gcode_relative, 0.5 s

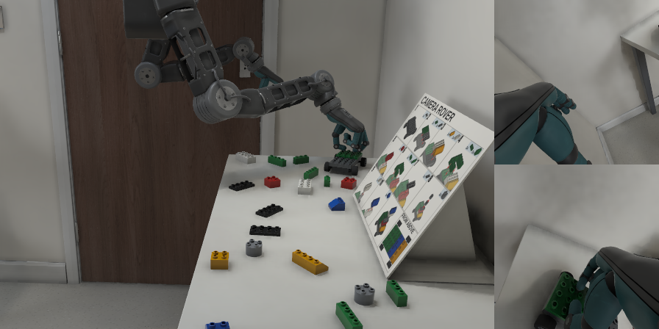R 552 -149 41, -1 0 -100, 87 -50 0, 9, tips 17 29 106, 18 62 107, 6 44 67, -10 41 59. L 360 232 121, 1 0 -100, -100 0 -1, 96, tips 15 12 123, 21 -106 124, 4 -106 125, -13 -107 122. Base. Camera 158 -1616 449, 6 96 -29, 100 -6 1

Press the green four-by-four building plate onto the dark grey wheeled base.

T1 G91 G1 X0.3 Y0.0 Z4.0 A0.0 B0.0 C0.0 S10.6
T1 M100 (index) -1.0 2.7 1.0
T1 M100 (middle) 0.0 0.5 5.3
T1 M100 (ring) 0.0 -0.4 5.4
